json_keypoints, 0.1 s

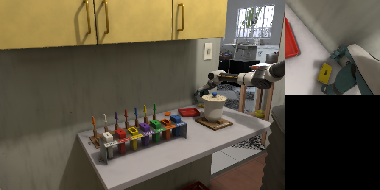R 458 -695 42, 2 0 -100, 93 -38 2, 72, tips 14 3 124, 23 90 125, 6 90 125, -10 40 66, -21 39 59. Base. Camera 334 747 517, 35 -89 -28, -93 -36 -3
{"arm": {"points": [455.2, -694.9, 162.1, 414.9, -677.8, 41.3, 500.2, -712.4, 43.0], "thumb": [14.5, 3.0, 123.9], "index": [23.3, 89.8, 125.0], "middle": [6.4, 90.2, 124.8], "ring": [-9.8, 39.9, 66.1], "little": [-21.4, 38.9, 59.5]}, "base": [0.0, 0.0, 0.000]}

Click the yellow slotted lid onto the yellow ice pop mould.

{"arm": {"points": [455.0, -693.8, 162.6, 414.7, -676.6, 41.8, 500.0, -711.3, 43.5], "index": [23.2, 90.3, 125.3], "middle": [6.3, 90.7, 125.1], "ring": [-9.8, 39.9, 66.2], "little": [-21.3, 38.8, 59.5]}, "base": [0.0, 0.1, 0.000]}
